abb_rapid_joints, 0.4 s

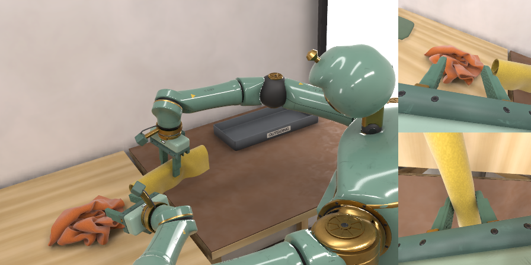R joints 110 8 -94 57 -125 107 -60, 653 -73 965, 16 -5 -99, 95 -27 17, 38. L joints 100 47 -104 115 14 -63 -65, 653 145 986, 95 -25 -21, -25 -97 0, 63. Torso joints 238. Base. Camera -22 833 1653, 47 -75 -46, -87 -48 -10
T_ROB_R: MoveAbsJ [110.2,8.3,-93.8,56.9,-125.1,107.2,-59.9], vmax, fine, tool0;
T_ROB_R: g_MoveTo 38.4;
T_ROB_L: MoveAbsJ [100.0,46.6,-103.5,115.1,13.9,-62.6,-65.4], vmax, fine, tool0;
T_ROB_L: g_MoveTo 63.3;
Set_torso [237.8];
Set_base [0.0,0.0,0.0];

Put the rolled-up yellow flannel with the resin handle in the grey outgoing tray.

T_ROB_R: MoveAbsJ [110.3,8.3,-93.8,57.0,-125.1,107.2,-59.9], vmax, fine, tool0;
T_ROB_R: g_MoveTo 28.4;
Set_base [0.0,0.0,1.1];
